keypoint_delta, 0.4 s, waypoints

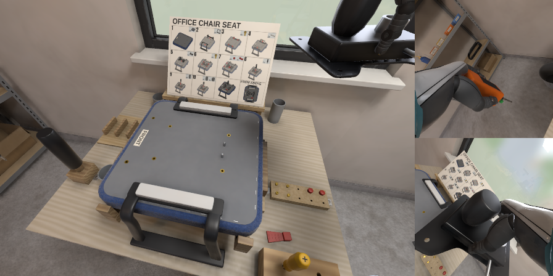R 281 118 353, 1 100 0, -11 0 99, 77, tips 14 3 125, 24 94 126, 6 95 125. L -664 345 340, -5 100 -3, 83 2 -56, 35, tips 22 -21 124, 23 -72 126, 7 -69 125. Base. Camera 644, 0 75 67, 100 0 0

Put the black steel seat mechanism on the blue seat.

R490494501498501516501500487t502547492i499476500m499474496 L500498499487501509512501492t501458482i498524493m499518492 B500500500
